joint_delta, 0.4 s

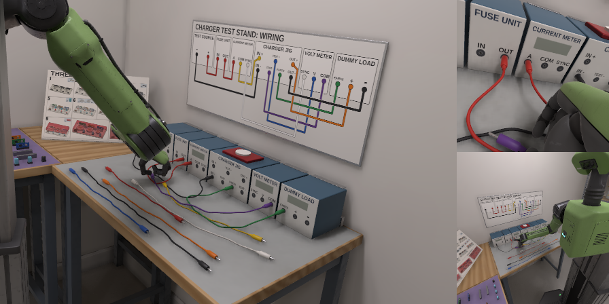R joints -15 40 101 -81 110, 367 -478 17, 23 0 -97, -5 -100 -1, 7, tips 17 31 106, 18 62 108, 6 43 75, -10 41 66. Torso joints 824. Base. Camera -880 -224 536, 88 -36 -31, -35 -93 11

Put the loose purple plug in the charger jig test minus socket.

R520475445543483501t500501500m500500500r500500500 B500500500
